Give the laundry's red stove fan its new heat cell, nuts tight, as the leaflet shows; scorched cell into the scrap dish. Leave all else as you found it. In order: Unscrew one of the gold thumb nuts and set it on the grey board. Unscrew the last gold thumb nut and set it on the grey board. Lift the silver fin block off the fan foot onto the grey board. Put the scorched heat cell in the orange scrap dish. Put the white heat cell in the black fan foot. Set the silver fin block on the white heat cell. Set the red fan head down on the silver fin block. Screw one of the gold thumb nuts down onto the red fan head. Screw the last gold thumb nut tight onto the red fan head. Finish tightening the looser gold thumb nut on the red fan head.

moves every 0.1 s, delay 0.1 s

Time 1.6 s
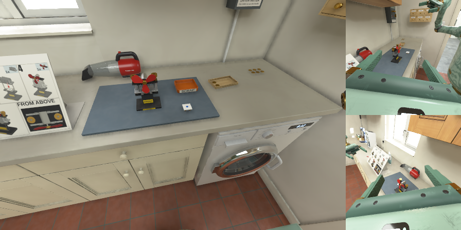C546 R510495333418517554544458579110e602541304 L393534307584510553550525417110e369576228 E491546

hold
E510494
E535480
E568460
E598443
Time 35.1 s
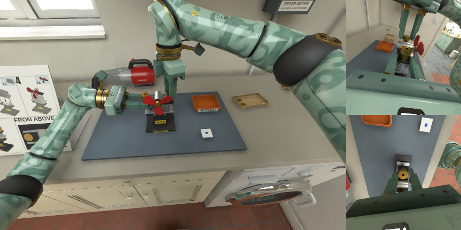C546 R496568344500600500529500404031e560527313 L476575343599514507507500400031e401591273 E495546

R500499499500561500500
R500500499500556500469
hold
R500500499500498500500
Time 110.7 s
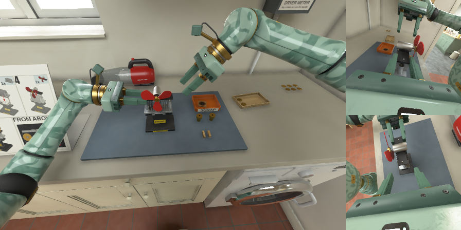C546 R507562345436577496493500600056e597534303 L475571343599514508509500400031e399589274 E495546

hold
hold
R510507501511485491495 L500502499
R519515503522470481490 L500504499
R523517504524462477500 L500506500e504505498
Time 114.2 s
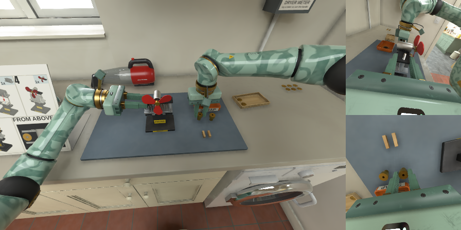C546 R526597348500600500400500492024e585528308 L475574343599514509509500400031e400591272 E495546

R498452499
R493450499
R486451498
R476456497
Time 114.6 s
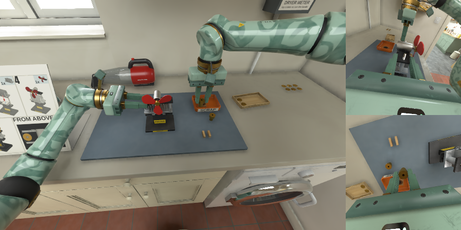C546 R524577348500600500400500492024e584518306 L475574343599515509509500400031e400591272 E495546

R469462496
R462470495
R457476495
R454482494
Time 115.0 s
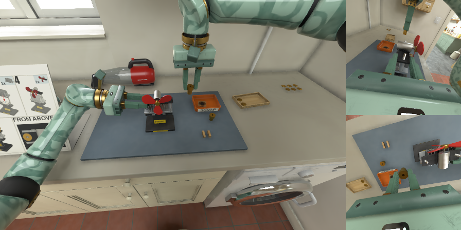C546 R510562346501600500400501492024e572509306 L475574343599515509509500400031e400591273 E495546

R455486494
R456492494
R457496495
R458499495
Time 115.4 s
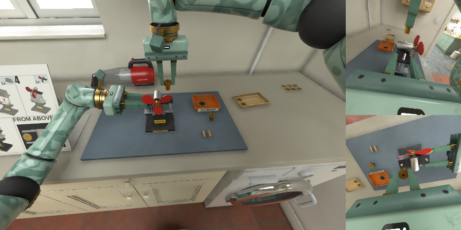C546 R491557344501600500400501492024e555506307 L475574343599515509509500400031e400591273 E495546

R460500495
R468500496501500501500
R477500497
R488500499
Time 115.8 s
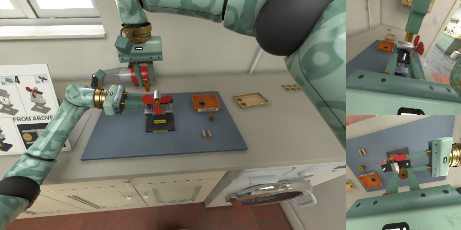C546 R476557342500600500400500492024e538508305 L475574343599514509509500400031e400591273 E495546

hold
hold
hold
hold
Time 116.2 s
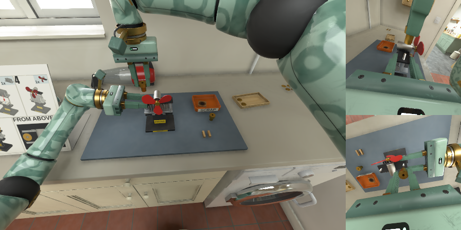C546 R474558342500600500400500492024e535509304 L475574343599514509509500400031e400591272 E495546

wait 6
R500501498
R499504498
R499505498
R500505498
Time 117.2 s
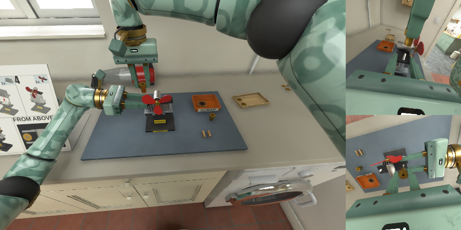C546 R474559342500600500400500492024e535509304 L475574343599515509509500400031e400591273 E495546

R500505499
R500505500
R500505500
R500505499
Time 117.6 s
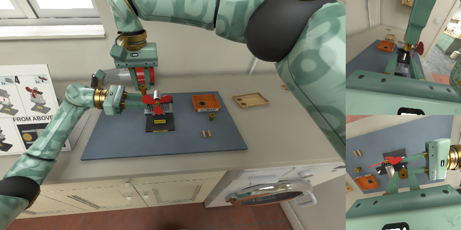C546 R474561342500600500400500492024e536510305 L475574343599514509509500400031e400591272 E495546

R501505499
R501505499
R500505499
R500505499
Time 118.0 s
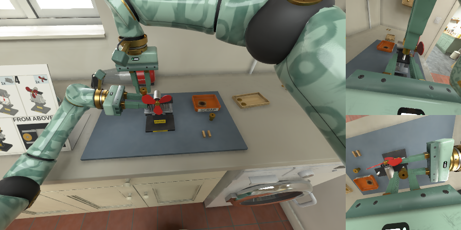C546 R474564342500600500400500492024e536511306 L475574343599515509509500400031e400591272 E495546

R500504500
R500504500
R500505499
R501505499
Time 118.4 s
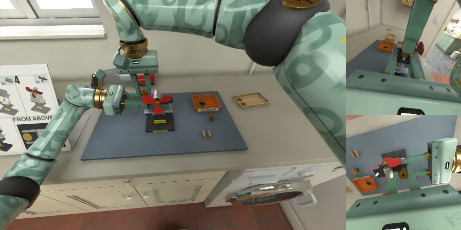C546 R474566342500600500400500492024e536513306 L475574343599514509509500400031e400591272 E495546

R501503499
hold
hold
R500500499500507500500
